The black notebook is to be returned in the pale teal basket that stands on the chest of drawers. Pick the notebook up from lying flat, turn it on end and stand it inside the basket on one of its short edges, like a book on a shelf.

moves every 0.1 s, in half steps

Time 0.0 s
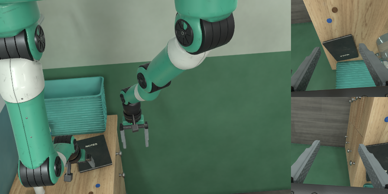C534 R479722486500600500400500496080e502617449 L427721460498588548400500496080e430636378

hold
B502498498
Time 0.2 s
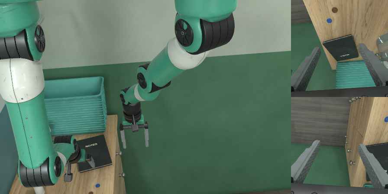C534 R479722486500600500400500496080e502617449 L427721460498588548400500496080e430636378

B507493493
B513486487
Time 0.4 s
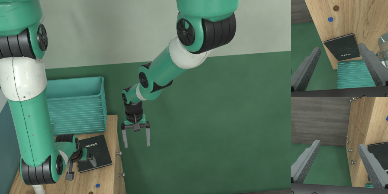C534 R481722488500600500400500497080e503617450 L429721463499588548400500497080e431636380

B520478480
B527471474
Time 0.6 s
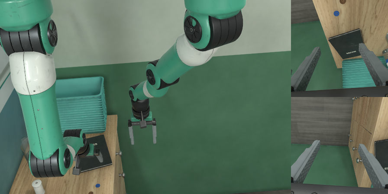C534 R489722492500600500400500500080e508617453 L436721469500588548400500500080e435636385

B532465469
B536460464
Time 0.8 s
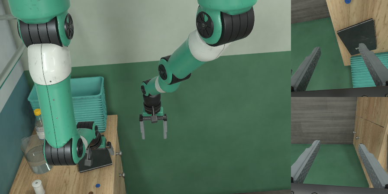C534 R501722500500600500400500505080e518617459 L447721479503588548400500505080e441636395

B539455460
B543452457
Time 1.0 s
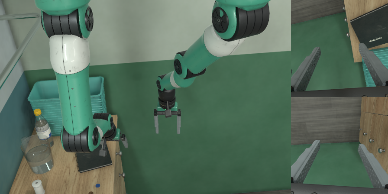C534 R517722507500600500401500511080e530617465 L462721490506588548401500512080e450636406

B545450455
B545448454
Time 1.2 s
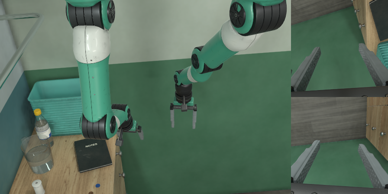C534 R535722515500600500402500518080e545617472 L478721502509588547402500518080e461636418

B545448454
B544450455
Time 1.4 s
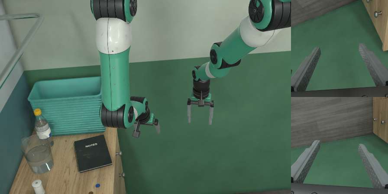C534 R554722521500600500403500525080e561617478 L496721512512588546403500525080e473636430

B542453457
B539456460
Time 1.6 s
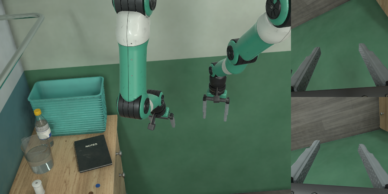C534 R571722526500600500405500531080e575617482 L513721520515588546405500531080e484636440

B535460464
B531465469
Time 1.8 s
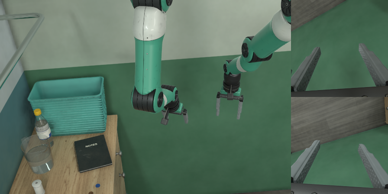C534 R585722529500600500407500536080e588617485 L527721526517588545407500536080e495636448

B526471474
B520478480
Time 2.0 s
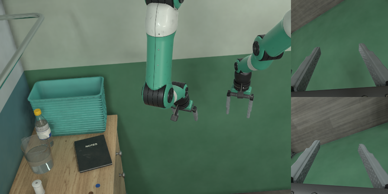C534 R596722530500600500408500540080e598617486 L538721530519588544408500540080e503636453

B514486486
B507493493
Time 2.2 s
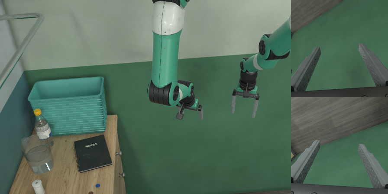C534 R600722531500600500409500541080e603617487 L543721532520588544409500541080e508636456

hold
hold
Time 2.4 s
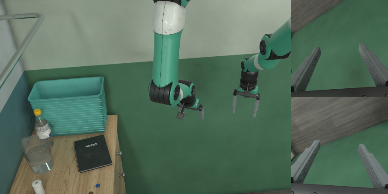C534 R600722531500600500409500541080e604617487 L542721531520588544409500541080e509636457

hold
hold
hold
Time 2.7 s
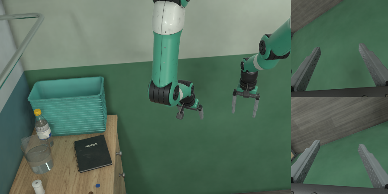C534 R600722531500600500409500541080e604617487 L542721531520588544409500541080e508636457

hold
L503498503500498497500
L509496505500494492500
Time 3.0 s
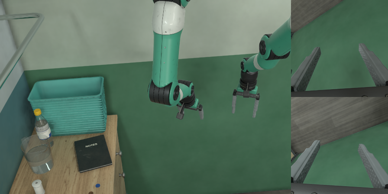C534 R600722531500600500409500541080e604617487 L543721532520588544409501541080e508636457

L515490511501490484500
L519486518502486477500
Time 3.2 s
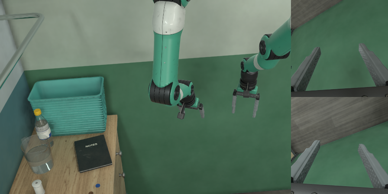C534 R600722531500600500409500541080e604617487 L544720533523587545408505538080e509636457

L524480524504482471500
L524472533504476466500
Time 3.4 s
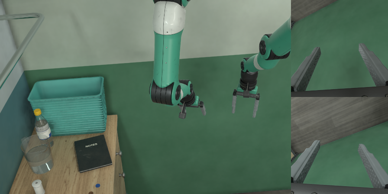C534 R600722531500600500409500541080e604617487 L546718535528584547406512533080e510636456

L523462543507470460500
L518452557509464454500
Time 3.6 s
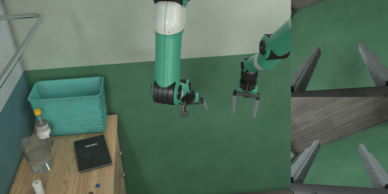C534 R600722531500600500409500541080e604617487 L548715538533580551406523525080e511636456

L509442568513458450500
L495432579516452447500
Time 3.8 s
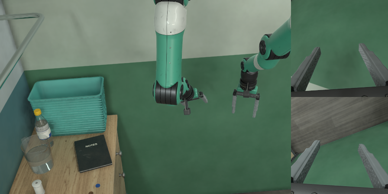C534 R600722531500600500409500541080e604617487 L549710544537572558408536515080e512636456

L474424587519446444500
L450416596522438444500
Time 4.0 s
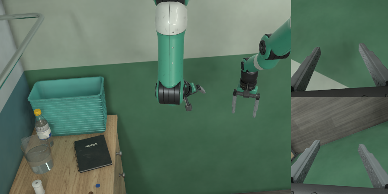C534 R600722531500600500409500541080e604617487 L547704551538563568413550503080e514636456

L422412597524430444500
L394410592526424442500
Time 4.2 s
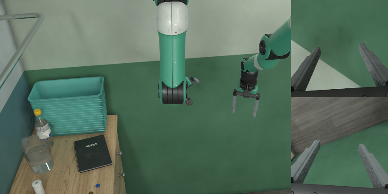C534 R600722531500600500409500541080e604617487 L540697560533552579423563490080e516636457

L365414582526418442500
L340422568526414445500
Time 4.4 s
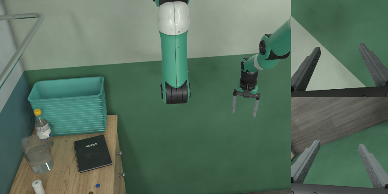C534 R600722531500600500409500541080e604617487 L529689566521542588439576479080e518636457

L318434547523410445500
L301448524522406447500
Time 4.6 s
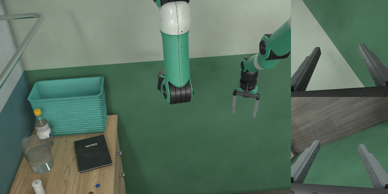C534 R600722531500600500409500541080e604617487 L514684570504534594458586471080e520636458

L283460499520402448500
L260466472521396454500
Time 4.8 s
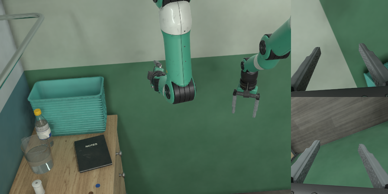C534 R600722531500600500409500541080e604617487 L496681570482530594480592467080e522637459

L233462439518390465500
L221456407515390478500
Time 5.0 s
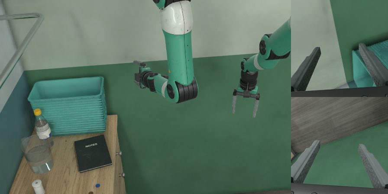C534 R600722531500600500409500541080e604617487 L473678565457527586499595469080e524637461

L231454376507394487500
L257458350500402489500
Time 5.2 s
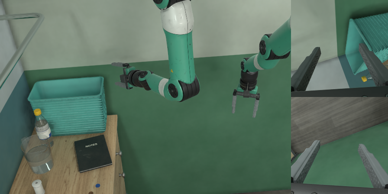C534 R600722531500600500409500541080e604617487 L451675555434527570511596473080e525637464

L292464336498412487500
L327472330498422485500
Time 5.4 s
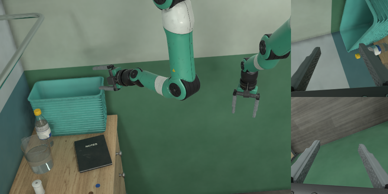C534 R600722531500600500409500541080e604617487 L434672542420531552521595477080e526638467

L360480333498430485500
L388484341499438483500
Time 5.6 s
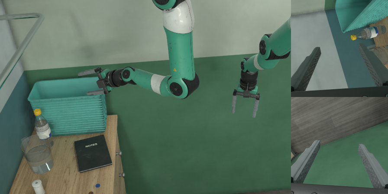C534 R600722531500600500409500541080e604617487 L423671528414535536530594481080e525638470

L414488354501448484500
L436490371502456486500
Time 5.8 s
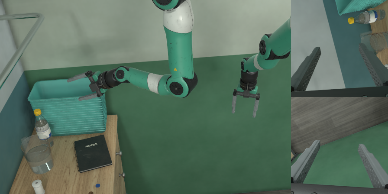C534 R600722531500600500409500541080e604617487 L416670516411539524537592487080e525638472

L451492390501464487500
L464494410501472490500
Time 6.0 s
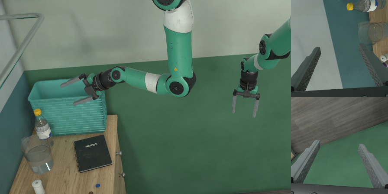C534 R600722531500600500409500541080e604617487 L413669507411542515542591491080e524638473

L474494427501478490500
L484496447501484493500
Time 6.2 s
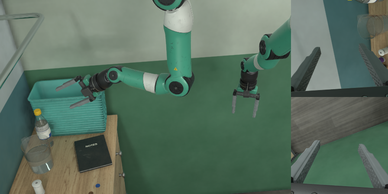C534 R600722531500600500409500541080e604617487 L411669501411545510545589494080e523638474

L490498466
L495500482
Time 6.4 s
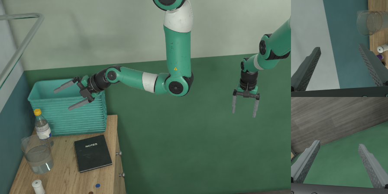C534 R600722531500600500409500541080e604617487 L410669499412546508546589496080e522638474

hold
hold
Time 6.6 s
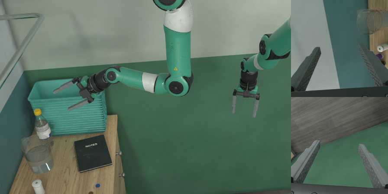C534 R600722531500600500409500541080e604617487 L410669498411546508546589496080e522638474

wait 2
R500504500e500504500 L501502501
R500510500e500510500 L501510501
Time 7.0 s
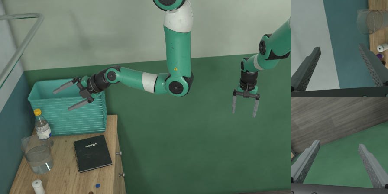C534 R600722531500600500409500541080e604618487 L410669498411546508546589496080e522639474

R500520500e500520500 L500520500e500520500
R500530500e500530500 L500530500e500530500
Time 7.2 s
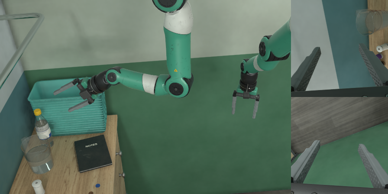C534 R600724531500600500409500541080e604619487 L410671498411546508546589496080e522640474

R500540500e500540500 L500540500e499540501
R500550500e500544503 L500548500e500548500
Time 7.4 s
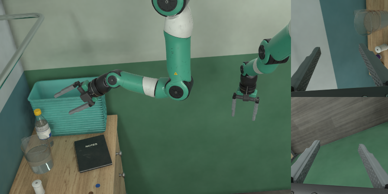C534 R600727531500600500409500541080e604622487 L410674498411546508546589496080e522643474

R500558500e500548506 L500558500e500554500
R500566503e499554504 L500566500e499558501
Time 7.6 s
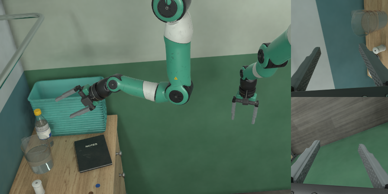C534 R600732530500600500409500541080e604626488 L410679498411546508546589496080e522647474

R500568503e500558500 L500568500e499558501
R499568501e501560499 L500566500e499558501
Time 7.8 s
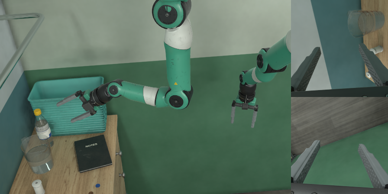C534 R600738530500600501409499541080e604631488 L410685498411546508546589496080e522652474

R500564503e500558500 L500560500e500558500
R500564503e500558500 L500560500e500558500
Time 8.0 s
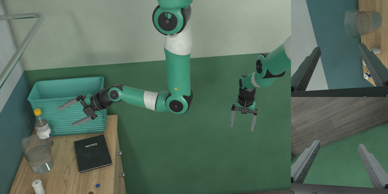C534 R600743530500600501409499541080e604636488 L410690498411546508546589496080e522657474

R500562503e500558500 L500560500e500558500
R500562503e500560500 L500560500e500558500
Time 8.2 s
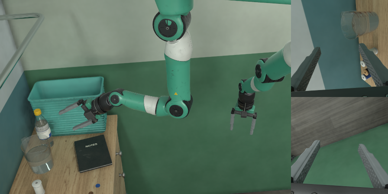C534 R600748530500600501409499541080e604641488 L410695498411546508546589496080e522662474

R500560503e500560500 L500560500e500558500
R500562503e500560500 L500558500e500558500
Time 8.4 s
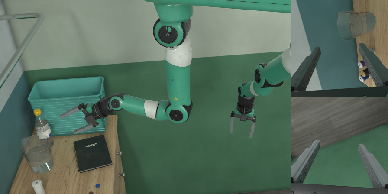C534 R600753530500600501409499541080e604646488 L410700498411546508546589496080e522667474

R500562503e500560500 L500560500e500558500
R500562503e500560500 L500560500e500558500
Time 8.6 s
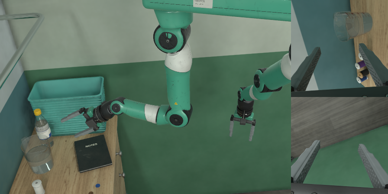C534 R600758530500600501409499541080e604651488 L410705498411546508546589496080e522672474

R500562503e500560500 L500560500e500558500
R500562503e500560500 L500560500e500558500
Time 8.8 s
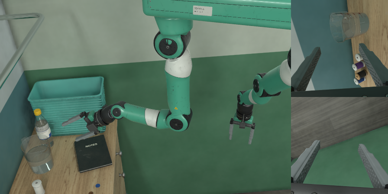C534 R600763530500600501409499541080e604656488 L410710498411546508546589496080e522677474

R499562501e500560500 L500560500e500558500
R499562501e500558500 L500558500e500558500
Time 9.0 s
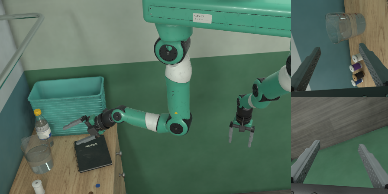C534 R600768530500600501409499541080e604661488 L410715498411546508546589496080e522682474

R499564501e499560499 L500560500e500558500
R500562503e500560500 L500560500e500558500
